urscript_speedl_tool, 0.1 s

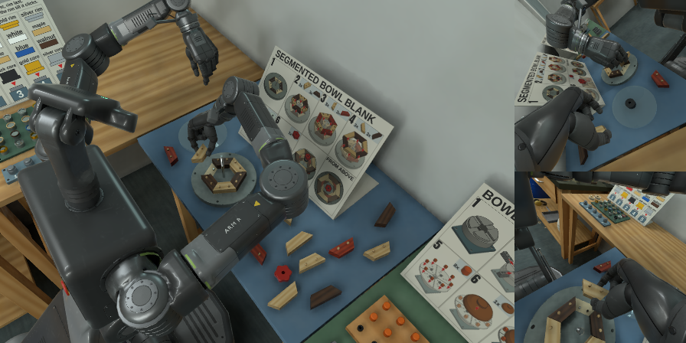R -159 835 723, -7 96 -29, -90 6 43, 11, tips 15 28 124, 15 64 125, 6 45 62, -10 43 56, -22 42 51. L -175 767 958, -1 100 0, -59 0 81, 22, tips 15 -21 124, 15 -72 125, 6 -44 74, -10 -40 66, -21 -39 60. Base. Camera 931, -1 79 61, 100 1 0

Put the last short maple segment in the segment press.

speedl(in_tool([-0.019, -0.023, 0.093, 0.00, 0.00, 0.00]), a=5) # right
rq_move(255) # right
set_thumb([0.000, 0.000, 0.000]) # right
set_index([0.000, 0.000, 0.000]) # right
set_middle([0.000, 0.000, 0.000]) # right
set_ring([0.000, 0.000, 0.000]) # right
set_little([0.000, 0.000, 0.000]) # right
speedl(in_tool([0.000, 0.000, 0.000, 0.00, 0.00, 0.00]), a=5) # left
rq_move(198) # left
set_thumb([0.000, 0.000, 0.000]) # left
set_index([0.000, 0.000, 0.000]) # left
set_middle([0.000, 0.000, 0.000]) # left
set_ring([0.000, 0.000, 0.000]) # left
set_little([0.000, 0.000, 0.000]) # left
set_base([0.000, 0.000, 0.00])
